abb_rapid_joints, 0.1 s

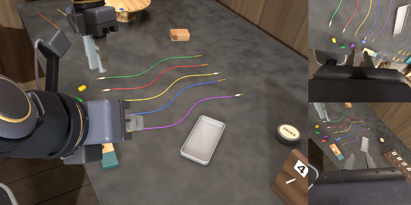R joints 74 0 21 120 62 43 28, 394 -421 177, 76 21 -61, 54 -73 42, 34. L joints -38 60 4 63 -5 61 49, 478 -196 122, -5 -28 -96, 13 -95 28, 26. Torso joints 469. Camera 221 -683 497, 49 57 -66, 79 -61 6
T_ROB_R: MoveAbsJ [73.8,0.3,20.6,120.2,62.1,43.1,28.0], vmax, fine, tool0;
T_ROB_R: g_MoveTo 33.8;
T_ROB_L: MoveAbsJ [-37.6,60.5,3.8,62.9,-4.8,61.2,49.4], vmax, fine, tool0;
T_ROB_L: g_MoveTo 25.6;
Set_torso [469.2];

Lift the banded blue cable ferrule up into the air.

T_ROB_R: MoveAbsJ [70.3,-0.1,23.6,121.1,59.4,34.7,30.8], vmax, fine, tool0;
T_ROB_L: MoveAbsJ [-43.9,68.3,0.3,54.7,-11.7,62.0,47.7], vmax, fine, tool0;
